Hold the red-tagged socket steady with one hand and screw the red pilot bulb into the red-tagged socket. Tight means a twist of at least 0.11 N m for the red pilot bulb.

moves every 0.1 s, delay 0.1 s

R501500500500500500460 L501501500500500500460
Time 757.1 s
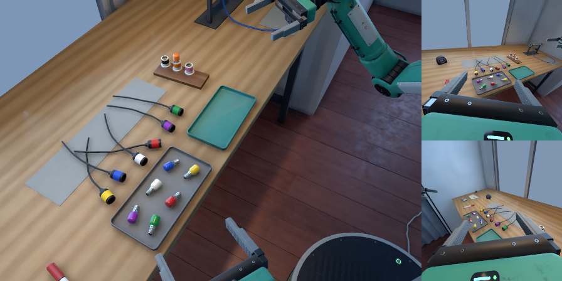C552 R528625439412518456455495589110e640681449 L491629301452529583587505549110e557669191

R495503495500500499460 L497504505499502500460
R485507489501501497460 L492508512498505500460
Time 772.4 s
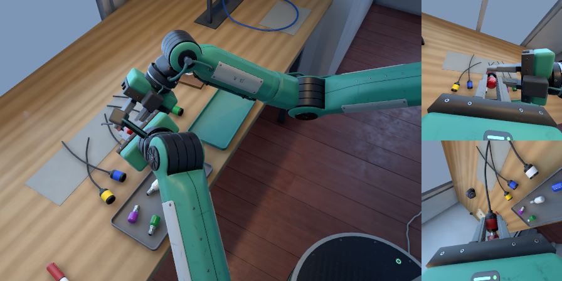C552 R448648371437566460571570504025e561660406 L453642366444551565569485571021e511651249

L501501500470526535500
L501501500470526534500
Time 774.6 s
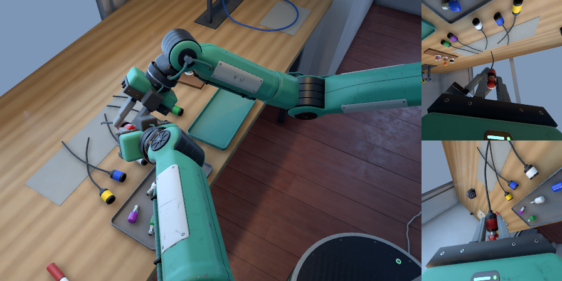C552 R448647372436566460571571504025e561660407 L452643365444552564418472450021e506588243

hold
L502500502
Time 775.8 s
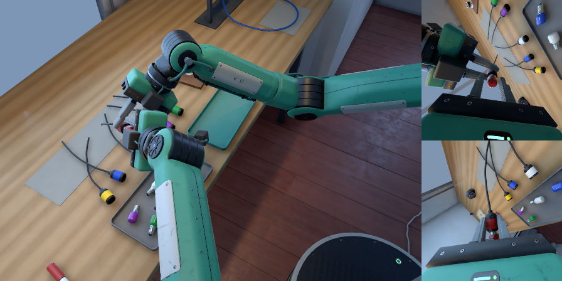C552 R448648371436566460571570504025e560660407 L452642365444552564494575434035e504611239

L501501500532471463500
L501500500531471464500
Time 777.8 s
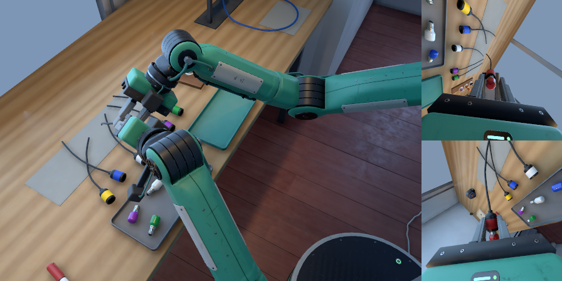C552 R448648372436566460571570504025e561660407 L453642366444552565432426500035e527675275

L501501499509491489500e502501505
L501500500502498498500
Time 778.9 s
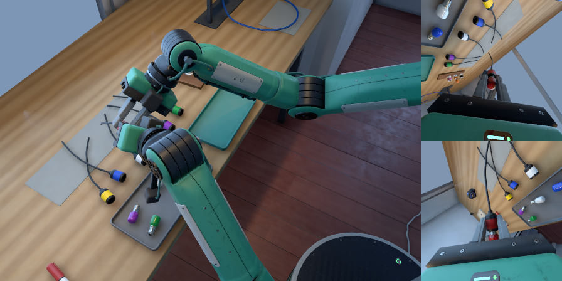C552 R447647372436566460571571504025e561659406 L453643366445552565422440482021e529676278

L501498500475523531500
L501499500469528538500
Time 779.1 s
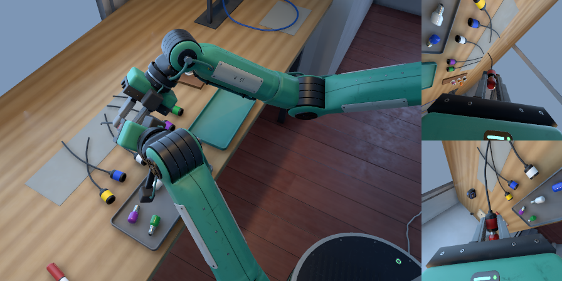C552 R448647372436566460571571503025e561659407 L453642366445552565431428498021e528676276

L502499500468529538500
L502500501468530538500
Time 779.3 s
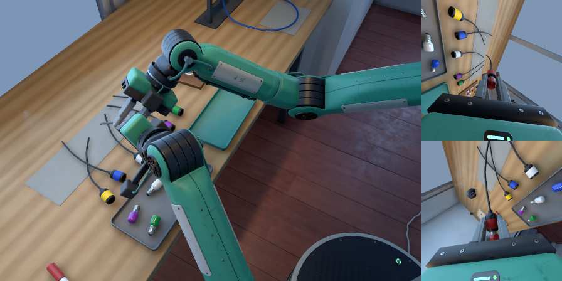C552 R448648372436566460571571504025e561660407 L453642366444552565455415529021e523671268

L503500501468530537500
L503501501469529537500
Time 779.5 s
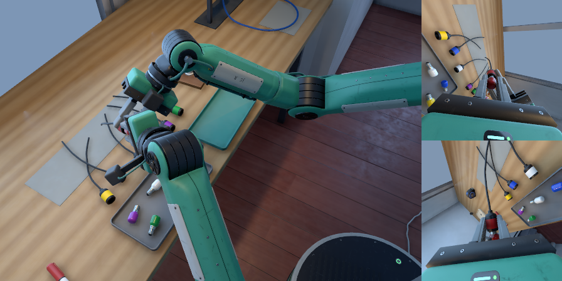C552 R448648372437566460571571504025e561660407 L453642366444552565488417555021e519666261

L503501501469529537500
L503501500468529536500
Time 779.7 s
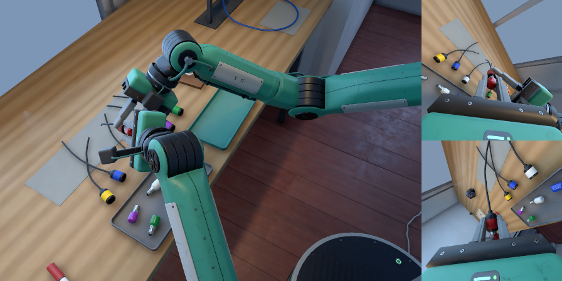C552 R448648371437566460571571504025e561660407 L452642366444551565522434571021e515660255

L503501500468529537500
L502501500468529537500
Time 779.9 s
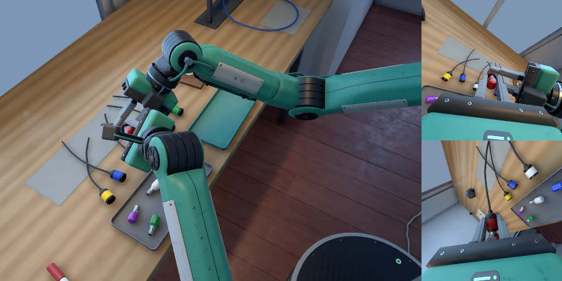C552 R448648371437566460571571504025e561660407 L453642366444552565552461576021e512653251

L502502500468529537500
L502502499468529536500
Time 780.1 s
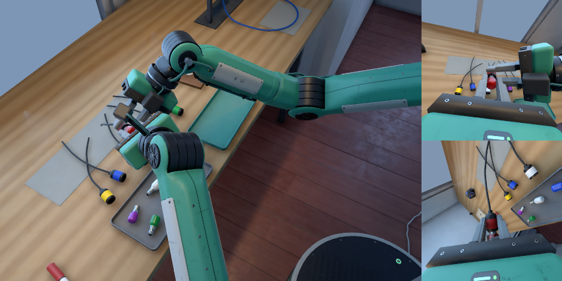C552 R448648371437566460571571504025e561660407 L453642366444551565574496568021e510647247

L502502499468529536500e491464488
L501502499468529537500
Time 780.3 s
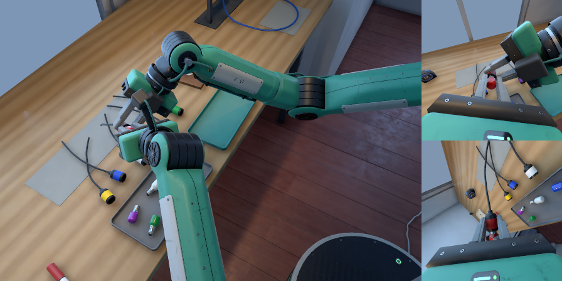C552 R448648371437566460571570504025e561660406 L453642366444551565583530547021e508641244

L501501499468529537500
L500501499468528537500
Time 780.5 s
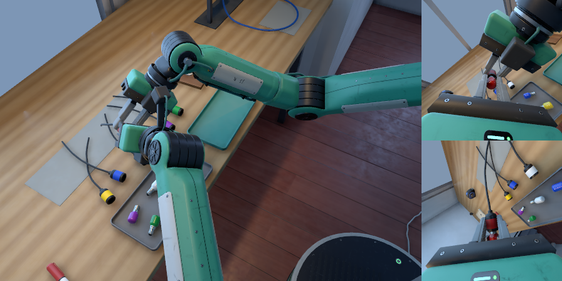C552 R448648371436566460571570504025e561660406 L453643366444551565577560519021e506633242

L500501499468528537500
L500501499468529537500
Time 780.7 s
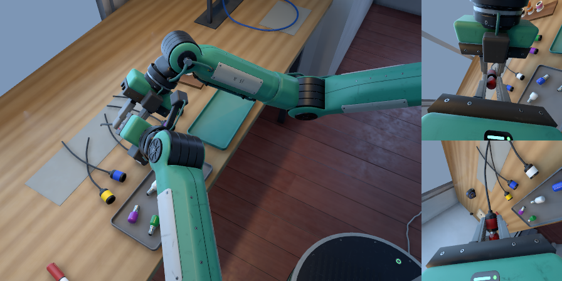C552 R447648371436566460571571504025e561660406 L453643366444551565559580488021e505627241

L500501499468529537500e497462499
L499500499468528538500
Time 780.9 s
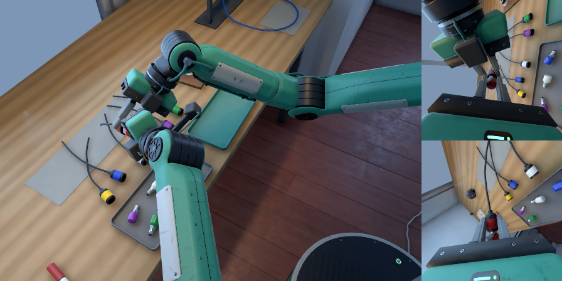C552 R447648371436566460571570503025e561660406 L453643366445552565531586458021e505620240

L499500499468528538500
L499499500468528537500
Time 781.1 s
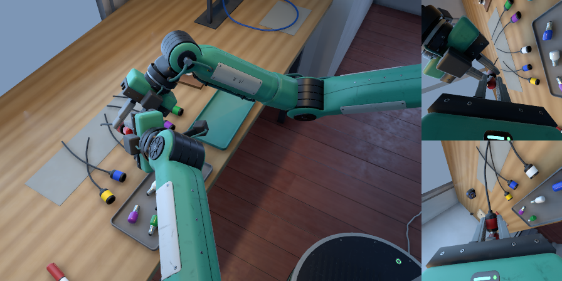C552 R447648371436566460571571503025e560661406 L453643366444551565496577436021e504613240

L500500500468528537500e501462508
L500500501468529538500
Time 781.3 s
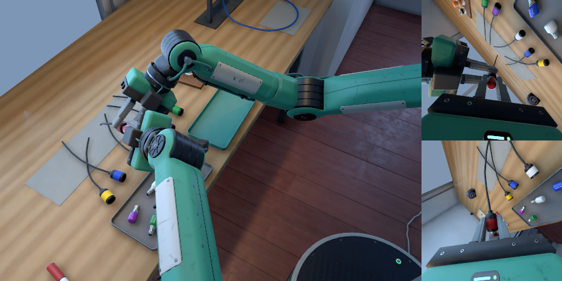C552 R447647371436566460571571503025e560660406 L453643366444552565464555425021e505606240

L500499501468529538500
L501500501468529537500
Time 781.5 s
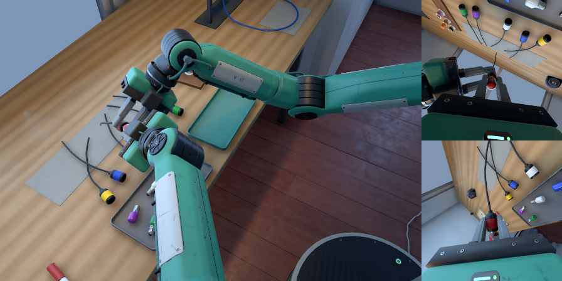C552 R447647372436566460571571503025e561659407 L452643365444552565436524427021e505597241

L501499502471527535500e507460516
L501499502482517523500
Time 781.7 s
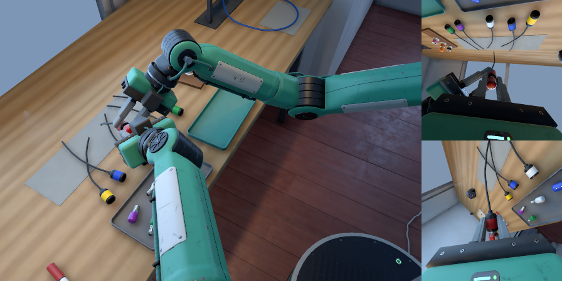C552 R448647372436566460571571503025e561660407 L452643365445552565420490440021e506590243

L502499502493506509500
hold
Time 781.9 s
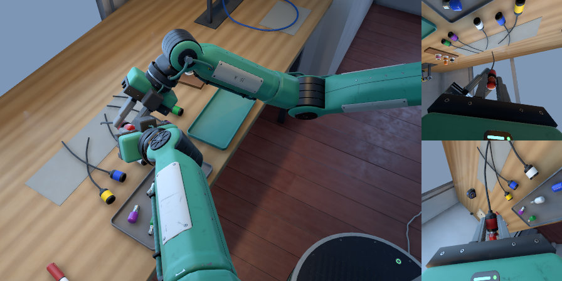C552 R448647372436566460571571504025e561660407 L452643365444552565417473451021e507584245

hold
hold
L502499503500500500514
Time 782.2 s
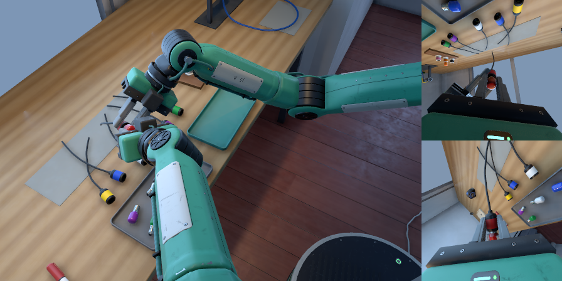C552 R448648372436566460571571504025e561660407 L452643365444552565417472451021e507583246

hold
hold
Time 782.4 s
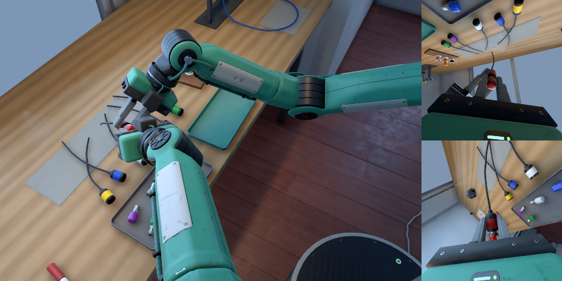C552 R448647372436566460571571504025e561660407 L452643365444552565417472451022e507583246

hold
L501500500502498498500
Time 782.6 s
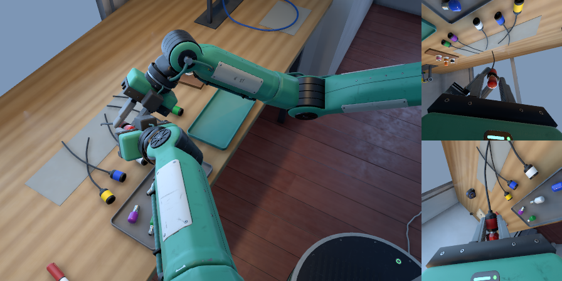C552 R448648371436566460571570504025e561660407 L452643366444552565417472451035e507583246

L501500500513488485500
L501500499524477471500
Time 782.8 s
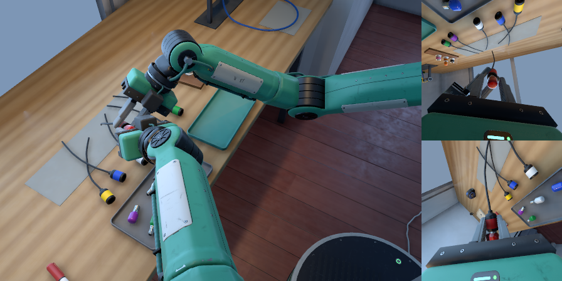C552 R448648371436566460571570504025e561660407 L452643366444552565417474450035e507583246

L500501498530472465500
L501500499531471464500
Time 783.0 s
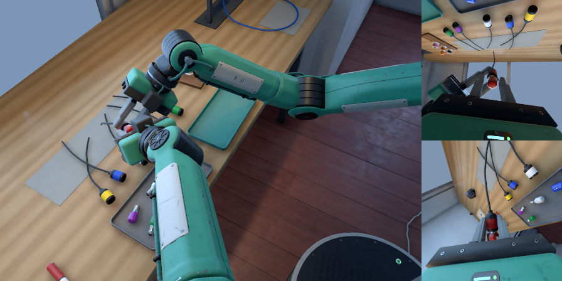C552 R448648371436566460571571504025e561660407 L452643366444552565424500435035e506590244

L501500500532471463500e496538494
L501500500532471463500
